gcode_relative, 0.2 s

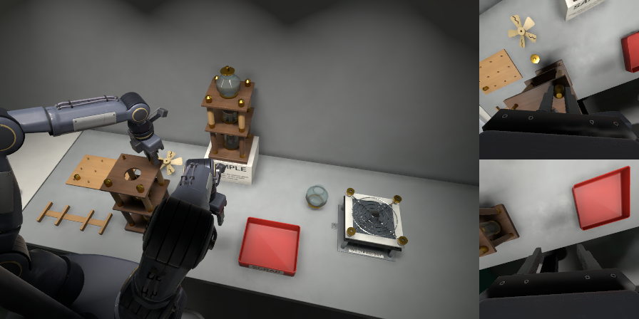R 328 -260 1051, 0 0 -100, -21 -98 0, 70. L 472 -32 1104, 0 0 -100, -49 -87 0, 21. Base. Camera -116 -468 1887, 63 15 -77, 21 -98 -2

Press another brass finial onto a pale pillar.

T2 G91 G1 X-0.2 Y0.1 Z-7.4 A0.0 B0.0 C0.0 S0.0
